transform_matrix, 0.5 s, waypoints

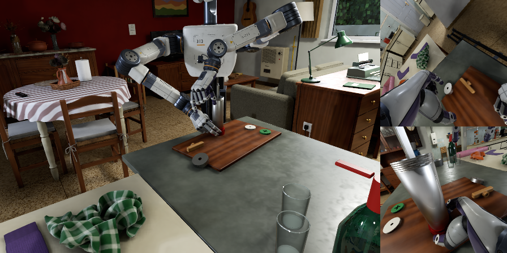R 398 65 35, -19 72 -67, 97 26 0, 57, tips 15 11 124, 24 83 125, 6 82 126, -10 43 56, -22 41 51. L 569 35 208, -2 22 -98, -68 72 17, 53, tips 15 0 125, 15 -93 126, 6 -44 74, -10 -40 66, -22 -39 59. Base. Camera 1546 171 519, -91 -19 -37, -19 98 -4
right matrix: -0.171 0.967 -0.191 0.398 0.646 0.256 0.719 0.065 0.744 0.000 -0.668 0.035; gripper: 0.057; thumb: 0.015 0.011 0.124; index: 0.024 0.083 0.125; middle: 0.006 0.082 0.126; ring: -0.010 0.043 0.056; little: -0.022 0.041 0.051
left matrix: -0.735 -0.678 -0.017 0.569 -0.664 0.715 0.218 0.035 -0.136 0.172 -0.976 0.208; gripper: 0.053; thumb: 0.015 0.000 0.125; index: 0.015 -0.093 0.126; middle: 0.006 -0.044 0.074; ring: -0.010 -0.040 0.066; little: -0.022 -0.039 0.059
base: 0.000 0.000 0.000

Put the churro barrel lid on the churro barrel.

right matrix: -0.172 0.967 -0.190 0.398 0.645 0.256 0.720 0.065 0.744 0.002 -0.668 0.035; gripper: 0.042; thumb: 0.019 0.055 0.111; index: 0.022 0.059 0.121; middle: 0.006 0.061 0.120; ring: -0.010 0.042 0.056; little: -0.021 0.041 0.052
left matrix: -0.295 -0.935 -0.196 0.664 -0.935 0.240 0.263 0.017 -0.199 0.261 -0.945 0.131; middle: 0.006 -0.044 0.073; little: -0.021 -0.039 0.059
